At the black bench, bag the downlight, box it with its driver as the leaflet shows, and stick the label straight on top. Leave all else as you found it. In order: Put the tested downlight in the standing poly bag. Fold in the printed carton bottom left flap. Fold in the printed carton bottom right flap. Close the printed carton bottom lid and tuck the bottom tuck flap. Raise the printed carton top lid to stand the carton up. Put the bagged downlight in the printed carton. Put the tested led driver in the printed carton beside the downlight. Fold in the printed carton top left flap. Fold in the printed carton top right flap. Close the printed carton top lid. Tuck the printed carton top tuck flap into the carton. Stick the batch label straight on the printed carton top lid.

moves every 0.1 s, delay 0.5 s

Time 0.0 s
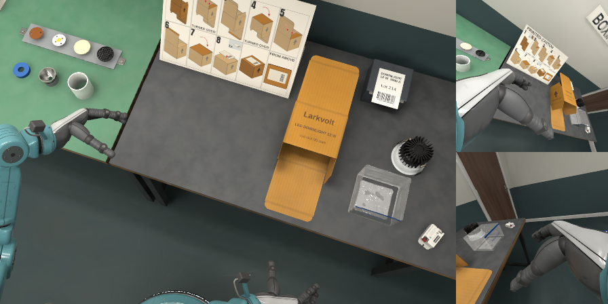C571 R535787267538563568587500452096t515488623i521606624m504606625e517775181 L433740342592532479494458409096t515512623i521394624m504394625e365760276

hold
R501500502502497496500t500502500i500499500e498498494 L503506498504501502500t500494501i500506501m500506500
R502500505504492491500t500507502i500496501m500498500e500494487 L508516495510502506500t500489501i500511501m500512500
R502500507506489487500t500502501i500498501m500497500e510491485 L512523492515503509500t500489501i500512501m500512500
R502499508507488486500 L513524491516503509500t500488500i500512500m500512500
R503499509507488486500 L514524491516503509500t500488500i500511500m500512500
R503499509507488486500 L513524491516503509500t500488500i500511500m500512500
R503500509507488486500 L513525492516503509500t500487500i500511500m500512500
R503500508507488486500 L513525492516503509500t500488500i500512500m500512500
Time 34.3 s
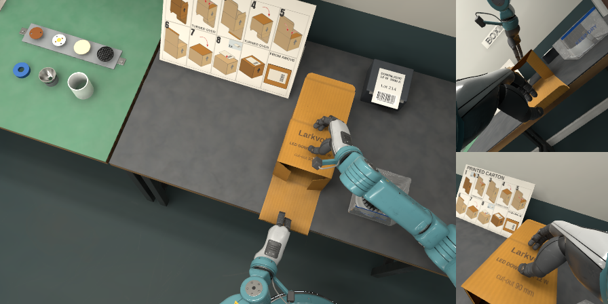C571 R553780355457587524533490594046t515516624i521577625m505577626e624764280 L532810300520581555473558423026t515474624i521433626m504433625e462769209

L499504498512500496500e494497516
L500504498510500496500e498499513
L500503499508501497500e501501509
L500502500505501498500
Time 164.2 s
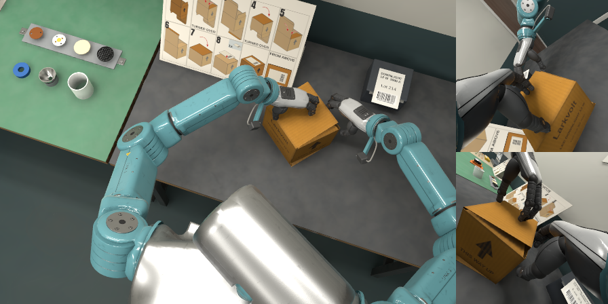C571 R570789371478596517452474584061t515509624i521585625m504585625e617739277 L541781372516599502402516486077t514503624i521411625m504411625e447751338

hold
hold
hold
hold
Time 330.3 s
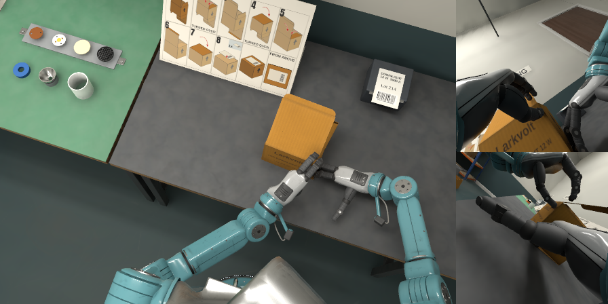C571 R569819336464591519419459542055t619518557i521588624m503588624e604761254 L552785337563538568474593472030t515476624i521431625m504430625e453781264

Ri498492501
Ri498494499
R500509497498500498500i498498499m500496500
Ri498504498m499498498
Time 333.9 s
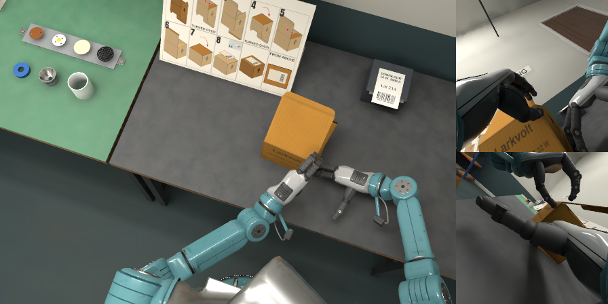C571 R569820336464591520419459542055t619518557i521587625m503589624e603762254 L552785337563538568474593473030t515475624i521431625m504430625e453781264

Ri501497501m506493503
Ri499498500m506494502
Ri498500500m505494502
Ri497503498m504495500
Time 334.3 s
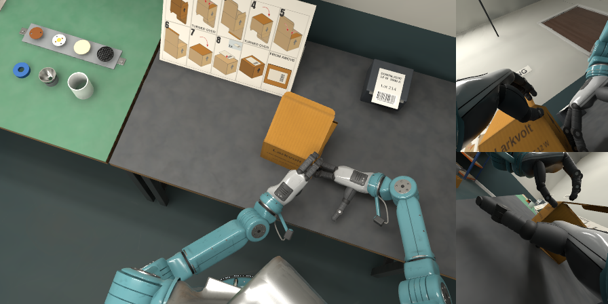C571 R569819336464591520419459542054t619518557i522587626m500587624e604761254 L552785337563538568474593473030t515475624i521431625m504430625e453781264

Ri499503499m501495499
Rm498496498
Ri501501500m495496497
Rm494496497
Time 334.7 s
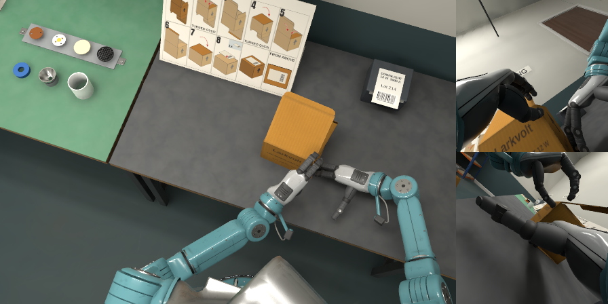C571 R569819337464591520420459543053t619518557i521584626m506587627e604761254 L552785337563538568474593472030t515475624i521431625m504430625e453781264

Rm495494498
Rm496493500
Ri501498501m499493503
Rm503493503
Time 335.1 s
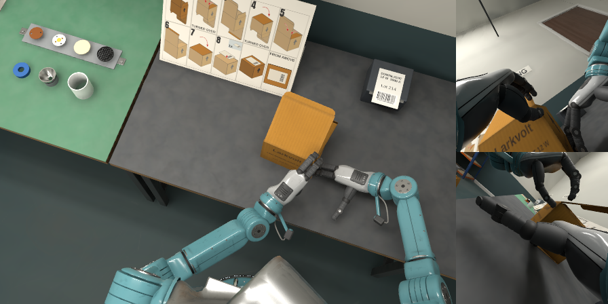C571 R569819336464591520419459543055t619518557i520587625m505588625e603761254 L552785337563538568474593472030t515475624i521431625m504430625e453781264

Ri501497501m506493503
Ri500499500m506494503
Ri500501500m506495503
Rm505496501
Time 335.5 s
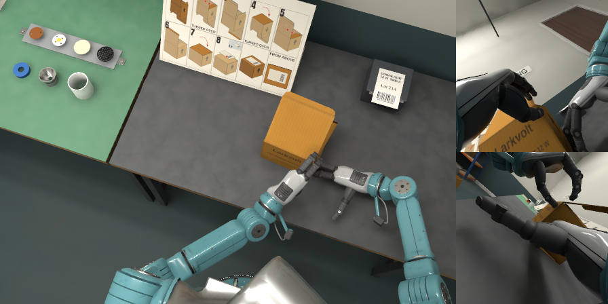C571 R568819336464591519419459542054t619518557i521587625m500586623e603761254 L552785337563537568475593473030t515475624i521431625m504430625e453781264

Rm503497500
Rm500498498
Rm497499497
Rm494499497
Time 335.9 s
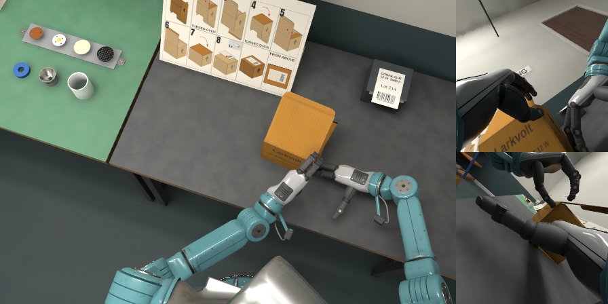C571 R569819337464591520420459543053t619518557i522585626m505586627e604761254 L552785337563538568474593472030t515475624i521431625m504430625e453781264

Ri499500499m494497498
Rm494496500
Ri499498499m497495502
Ri500497499m501493503
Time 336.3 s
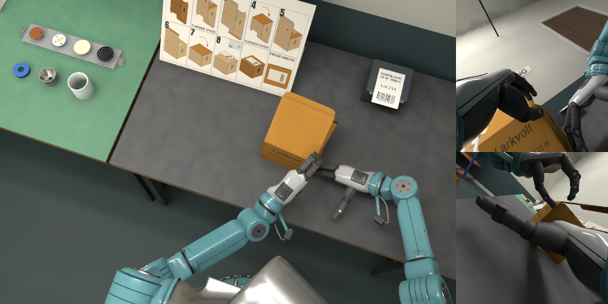C571 R569819337464591520419459543054t619518557i522587626m506588625e604761254 L552785337563538568474593472030t515475624i521431625m504430625e453781264

Ri501496500m505493503
Ri501499501m506493503
Ri501501501m506494503
Ri500502501m506494502
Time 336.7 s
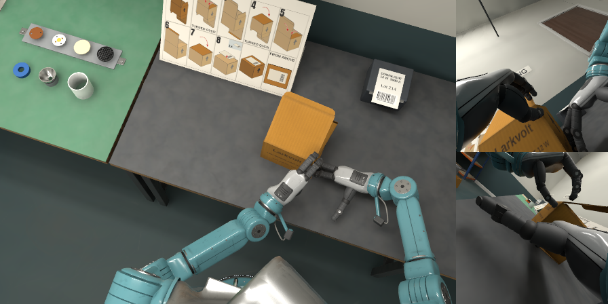C571 R568820336464591519419459542054t619518557i520587625m500587623e603761254 L552785337563537568475593473030t515475624i521431625m504430625e453781264

Rm505495500
Rm503496498
Rm499498498
Rm495498497
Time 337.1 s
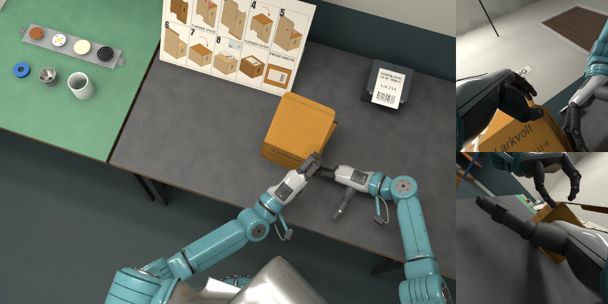C571 R569819337464591520419459543053t619518557i521585625m504586626e604761254 L552785337563538568474593472030t515475624i521431625m504430625e453781264

Rm494497497
Ri500500499m494495498
Rm495494500
Ri501498499m498494503
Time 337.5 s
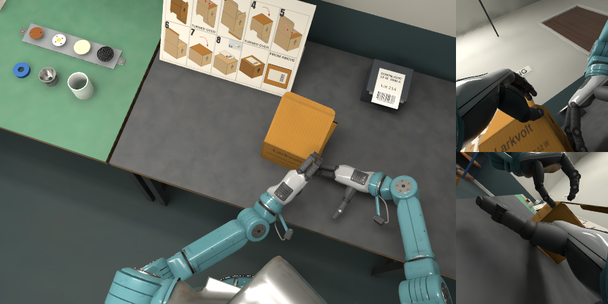C571 R569819337464591520420459543054t619518557i521587626m508588625e604761254 L552785337563538568474593472030t515475624i521431625m504430625e453781264

Ri501497500m501493503
Rm505493503
Ri500500501m506494503
Rm506495503
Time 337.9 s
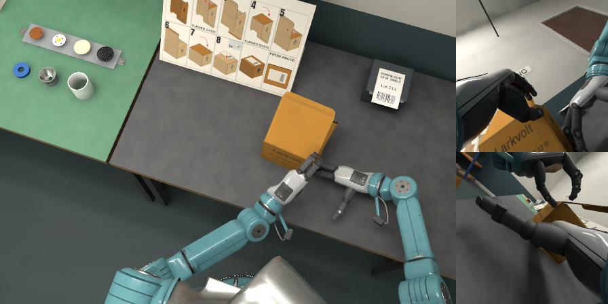C571 R568820336464591519419459542054t619518557i521588625m501586622e603761254 L552785337563538568474593472030t515475624i521431625m504430625e453781264

Ri499502500m506497502
Rm504499501
Rm502500499
Rm498500497
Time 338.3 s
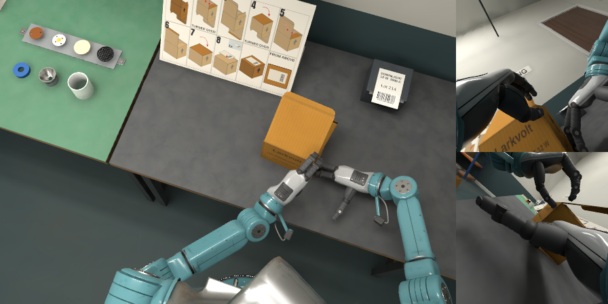C571 R569819337464591520419459542052t619518557i522585625m503585625e604761254 L552785337563538568474593472030t515475624i521431625m504430625e453781264

Rm495501497
Rm494499497
Rm494497499
Ri502498501m495495501
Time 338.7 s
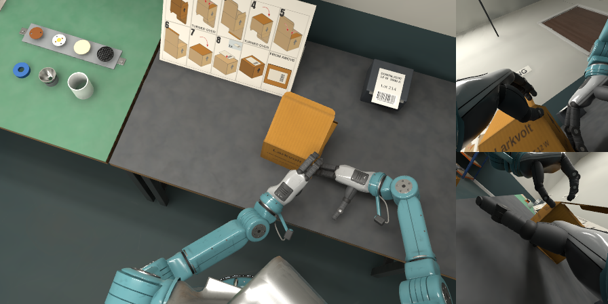C571 R569819337464591520420459543054t619518557i521587625m508587626e604761254 L552785337563538568474593472030t515475624i521431625m504430625e453781264

Ri502496502m499493503
Ri503495502m503493503
Ri501494501m506493503
Ri500496500m506494503
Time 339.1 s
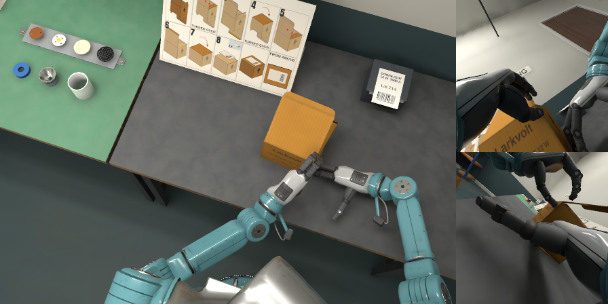C571 R569820336464591519419459543056t619518557i520588625m502588623e603761254 L552785337563538568474593472030t515475624i521431625m504430625e453781264

Ri498498499m506495503
Ri497503498m506496502
Ri496507497m504497500
Ri499505499m501497498
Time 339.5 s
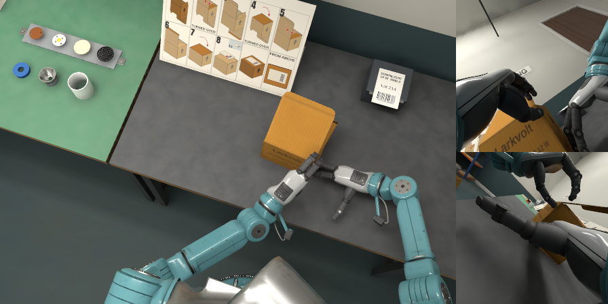C571 R569819337464591520419459543053t619518557i523585627m502586625e604761254 L552785337563538568475593472030t515475624i521431625m504430625e453781264

Ri500501500m498500497
Ri501499501m495499497
Rm494497498
Ri501499501m494494499
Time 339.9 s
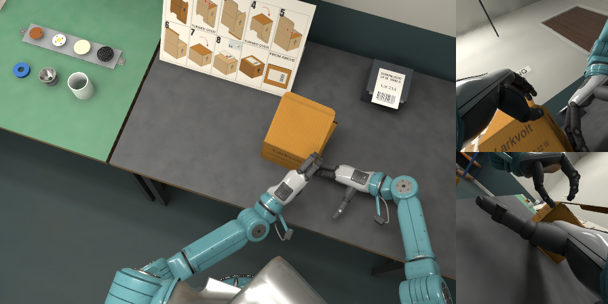C571 R569819337464591520420459543054t619518557i520586625m508587627e604761254 L552785337563538568474593472030t515475624i521431625m504430625e453781264

Ri502497501m496492501
Ri503496501m499493503
Ri503495501m504493503
Rm506493503
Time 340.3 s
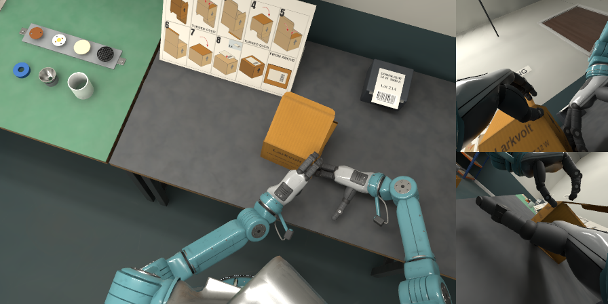C571 R569820336464591520419459543056t619518557i520588625m503589623e603762254 L552785337563538568474593472030t515475624i521431625m504430625e453781264

Ri500498500m506494503
Ri497501499m506495502
Ri495503498m506496501
Ri497503499m504496499
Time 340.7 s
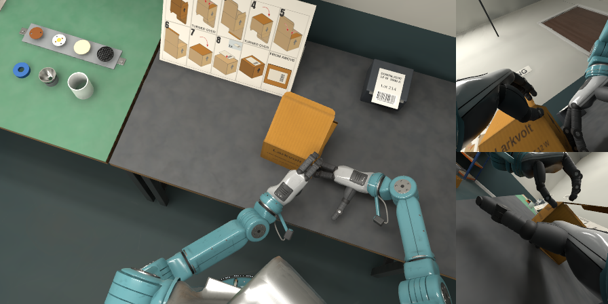C571 R568819336464591520419459542053t619518557i523585626m500586625e604761254 L552785337563537568475593473030t515475624i521431625m504430625e453781264

Ri500502500m501498498
Rm497499497
Rm494499497
Rm494496498
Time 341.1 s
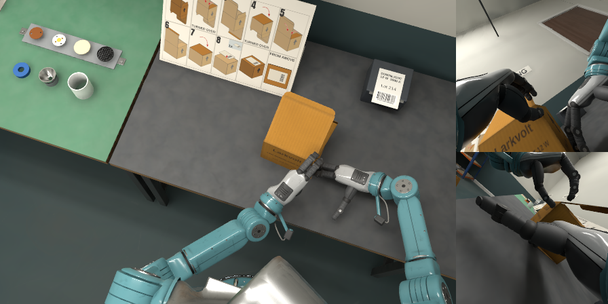C571 R569819337464591520420459543053t619518557i521585625m507587627e604761254 L552785337563538568474593472030t515475624i521431625m504430625e453781264

Ri501499500m495494500
Ri502497501m497492502
Ri502496501m500493503
Ri502496501m503493503
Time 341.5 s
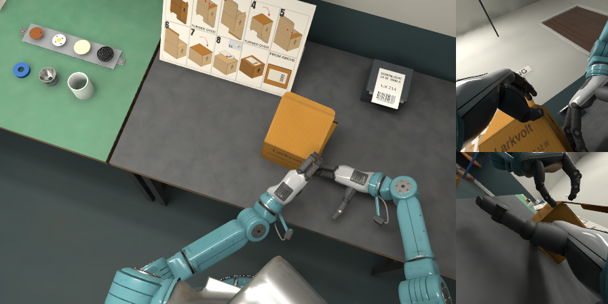C571 R569820336464591520419459543055t619518557i521588625m505589624e603762254 L552785337563538568474593472030t515475624i521431625m504430625e453781264

Ri500497500m506493503
Ri499499499m506495503
Ri497501499m506495502
Ri498503499m505496500
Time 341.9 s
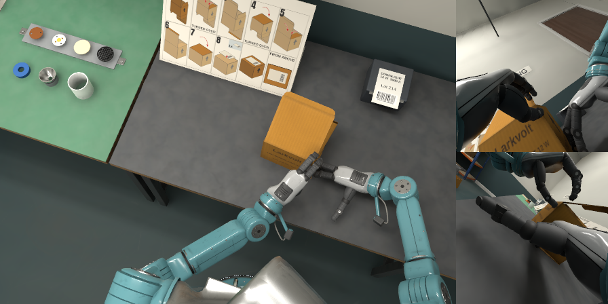C571 R568819336464591520419459542053t619518557i522586626m500586624e603761254 L552785337563537568475593473030t515475624i521431625m504430625e453781264

Rm503497498
Ri501502500m500499497
Rm496500497
Rm494498497
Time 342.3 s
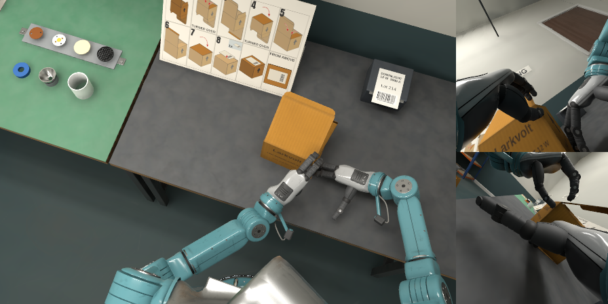C571 R569819337464591520420459543052t619518557i521584625m506586627e604761254 L552785337563538568474593472030t515475624i521431625m504430625e453781264

Rm494495499
Ri500498501m495493501
Ri500496501m498493503
Ri500495501m501493503
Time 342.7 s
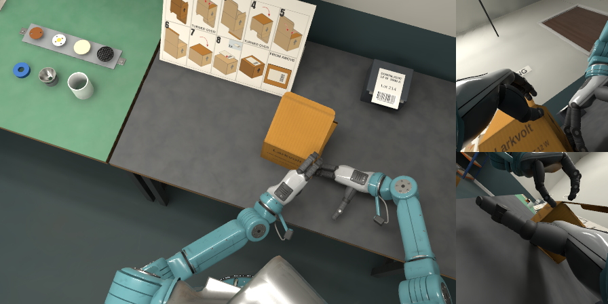C571 R569820336464591520419459543055t619518557i521587625m507589624e603761254 L552785337563538568474593472030t515475624i521431625m504430625e453781264

Ri501495501m504493503
Ri501497500m506494503
Ri501500500m506495503
Ri500503498m506497501
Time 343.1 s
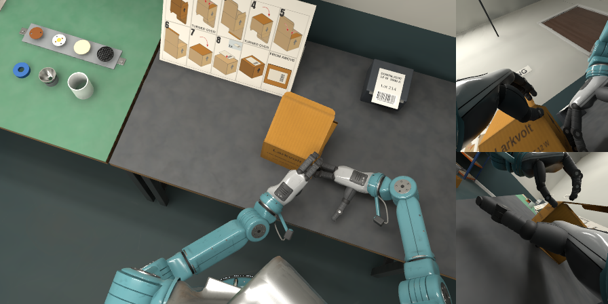C571 R568819336464591519419459542054t619518557i521587626m501586624e603761254 L552785337563537568475593473030t515475624i521431625m504430625e453781264

Ri499504499m504498500
Rm502498498
Rm498499497
Rm495499497
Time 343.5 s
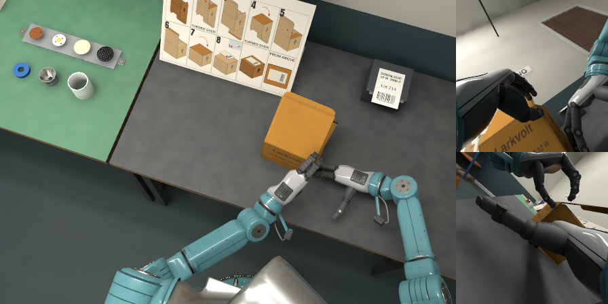C571 R569819337464591520419459543052t619518557i522583626m505586627e604761254 L552785337563538568474593472030t515475624i521431625m504430625e453781264

Rm494497498
Ri500499501m494495500
Ri501497501m495493502
Ri501496501m499493503
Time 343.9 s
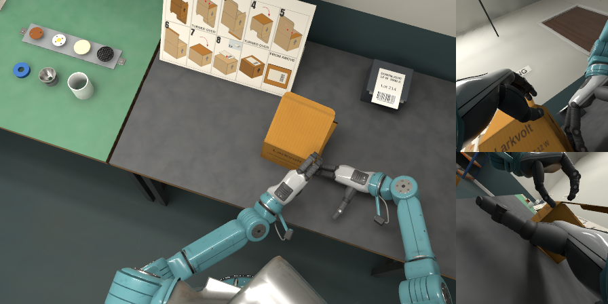C571 R569819337464591520419459543055t619518557i521587625m507588625e604761254 L552785337563538568474593472030t515475624i521431625m504430625e453781264

Ri502495501m502493503
Ri502496500m506493503
Ri501498499m506494503
Ri499501498m506495502
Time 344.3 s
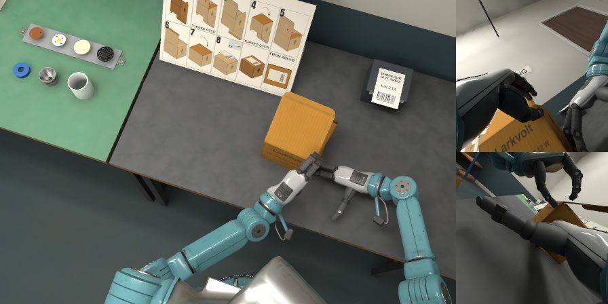C571 R568820336464591519419459542055t619518557i521588626m500587623e603761254 L552785337563538568474593473030t515475624i521431625m504430625e453781264

Ri498504499m506496500
Rm504496498
Rm502499497
Rm497499497
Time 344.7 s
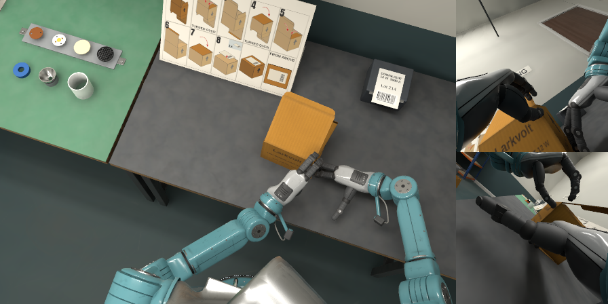C571 R569819337464591520419459542052t619518557i523584626m503586626e604761254 L552785337563538568474593472030t515475624i521431625m504430625e453781264

Rm494497497
Ri500499501m494495499
Ri501498501m495493501
Ri502497502m496493503
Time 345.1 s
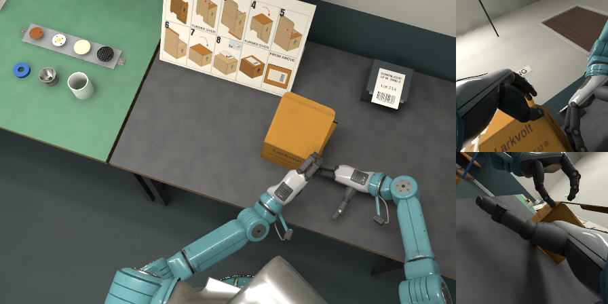C571 R569819337464591520419459543055t619518557i521587625m508588625e604761254 L552785337563538568474593472030t515475624i521431625m504430625e453781264

Ri502496501m499493503
Ri501496501m502493503
Ri500497500m505494503
Ri499499499m506496503
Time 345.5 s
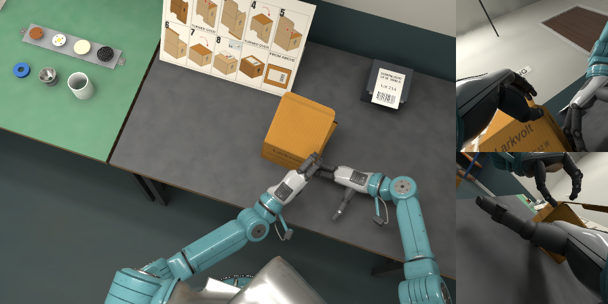C571 R569820336464591519419459543055t619518557i521588625m502587623e603761254 L552785337563538568474593472030t515475624i521431625m504430625e453781264

Ri498505498m506497501
Ri498504498m505498500
Ri499502499m504499497
Rm500500497
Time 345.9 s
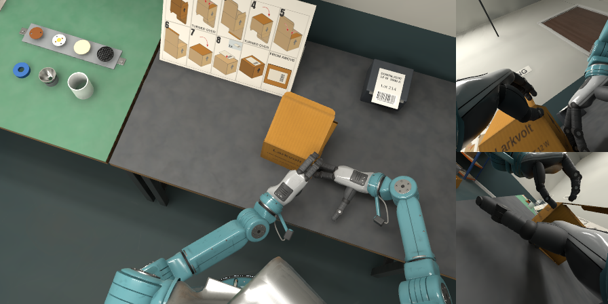C571 R569819336464591520419459542052t619518557i522584627m502585626e604761254 L552785337563538568475593472030t515475624i521431625m504430625e453781264

Ri501499501m497499497
Rm494497499
Rm494494500
Ri501497501m495492502
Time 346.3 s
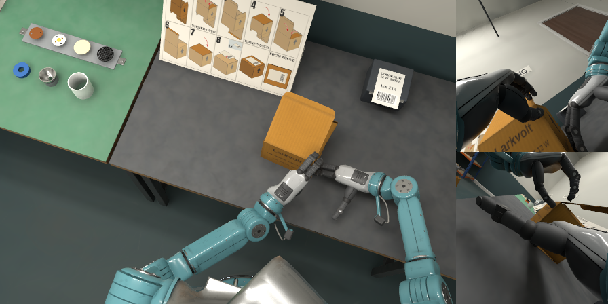C571 R569819337464591520420459543055t619518557i520587625m508588626e604761254 L552785337563538568474593472030t515475624i521431625m504430625e453781264

Ri502496501m497493503
Ri502495501m500493503
Ri501496500m503493503
Ri499498500m505495503
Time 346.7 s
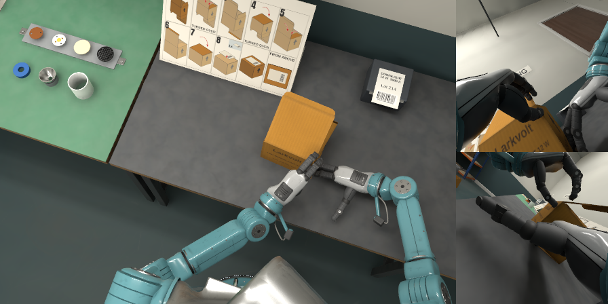C571 R569820336464591519419459543055t619518557i521588625m503588623e603761254 L552785337563538568474593472030t515475624i521431625m504430625e453781264

Ri497501499m506495502
Ri497503499m506496500
Ri499503499m505497498
Rm503499497
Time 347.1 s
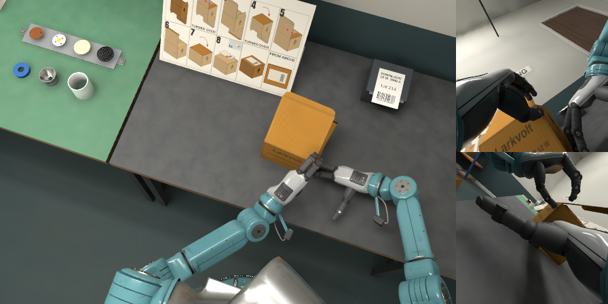C571 R568819336464591520419459542052t619518557i523584626m502586626e604761254 L552785337563537568475593473030t515475624i521431625m504430625e453781264

Ri501501500m499500497
Rm495498498
Rm494495499
Ri501499501m494493501
